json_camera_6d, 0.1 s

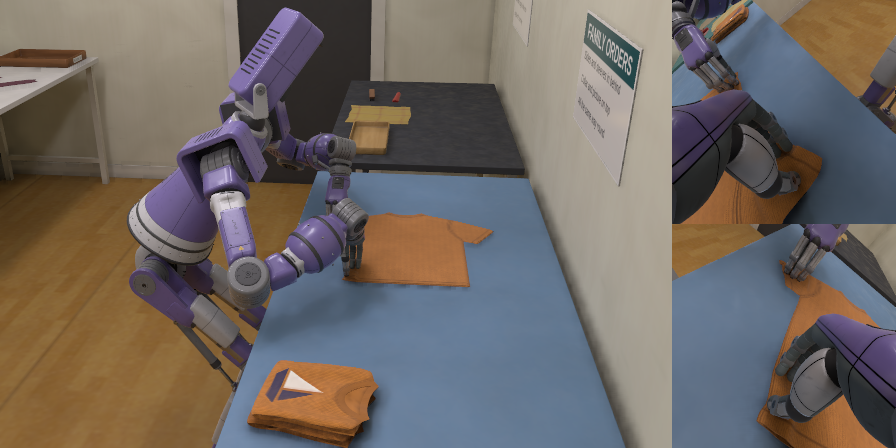R 29 115 1902, 0 91 42, 11 -42 90, 25, tips 15 27 124, 21 67 125, 4 68 125, -12 65 122. L -8 -5 2161, 0 91 42, 11 -41 90, 25, tips 15 -27 124, 21 -68 125, 4 -68 125, -12 -66 122. Base. Camera 1720, 0 -91 -42
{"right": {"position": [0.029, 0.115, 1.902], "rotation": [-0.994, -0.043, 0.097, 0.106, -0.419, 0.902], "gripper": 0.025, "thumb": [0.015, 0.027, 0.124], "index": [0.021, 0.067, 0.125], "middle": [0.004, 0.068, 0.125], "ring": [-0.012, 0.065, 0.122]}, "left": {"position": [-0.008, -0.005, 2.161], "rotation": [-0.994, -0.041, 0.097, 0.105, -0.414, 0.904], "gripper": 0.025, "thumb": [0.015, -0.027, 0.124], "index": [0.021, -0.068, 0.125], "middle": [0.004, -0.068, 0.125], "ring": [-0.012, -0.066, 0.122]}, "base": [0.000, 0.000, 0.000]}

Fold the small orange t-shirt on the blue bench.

{"right": {"position": [0.029, 0.118, 1.904], "rotation": [-0.994, -0.046, 0.095, 0.105, -0.417, 0.903], "gripper": 0.004, "thumb": [0.017, 0.044, 0.120], "index": [0.021, 0.058, 0.123], "middle": [0.004, 0.064, 0.124], "ring": [-0.012, 0.063, 0.122]}, "left": {"position": [-0.008, -0.003, 2.163], "rotation": [-0.994, -0.043, 0.096, 0.105, -0.417, 0.903], "gripper": 0.003, "thumb": [0.016, -0.044, 0.120], "index": [0.020, -0.058, 0.122], "middle": [0.004, -0.064, 0.124], "ring": [-0.012, -0.063, 0.122]}, "base": [0.000, 0.000, 0.000]}
